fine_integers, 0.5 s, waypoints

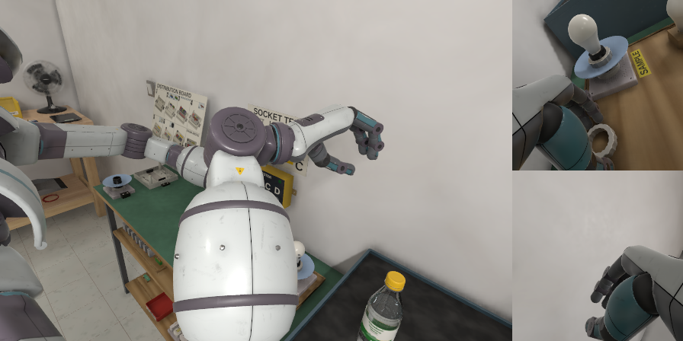R 650 -431 561, 71 -25 -65, 61 -23 76, 25, tips 21 35 153, 30 80 155, 6 81 155. L 771 -68 29, 0 -1 -100, -40 92 -1, 58, tips 21 -20 153, 34 -98 155, 9 -98 154. Base. Camera 190 -689 772, 57 69 -45, 78 -62 4
64957,-43096,56148,19430,13506,6321,2481,2147,3546,15336,2969,8042,15488,588,8092,15478,77131,-6756,2921,-6465,30731,-91,5803,2135,-1975,15346,3352,-9793,15464,939,-9841,15434,0,0,0

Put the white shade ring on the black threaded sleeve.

64910,-43070,56182,19423,13506,6327,2542,2156,3459,15392,2967,8058,15492,589,8050,15506,77114,-6751,3006,-6464,30694,-93,5424,2138,-2080,15333,3355,-9497,15462,940,-9514,15434,2,0,0
